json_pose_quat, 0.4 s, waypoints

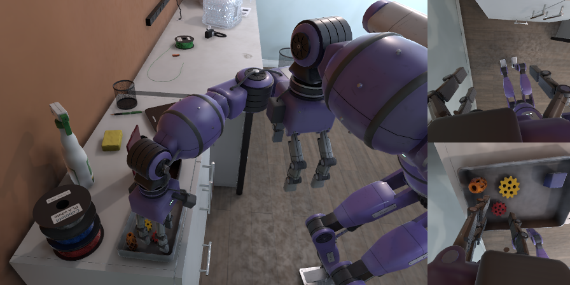R 751 62 37, -1 0 -100, -56 -83 0, 51. L 477 107 279, 0 0 -100, 0 -100 0, 128. Camera 719 506 688, -16 -75 -64, -98 18 3
{"right": {"position": [0.751, 0.062, 0.037], "rotation": [0.000, -0.956, 0.295, 0.004], "gripper": 0.051}, "left": {"position": [0.477, 0.107, 0.279], "rotation": [0.000, -1.000, 0.000, 0.000], "gripper": 0.128}}

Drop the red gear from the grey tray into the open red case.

{"right": {"position": [0.750, 0.062, 0.029], "rotation": [0.001, -0.956, 0.294, 0.003]}}
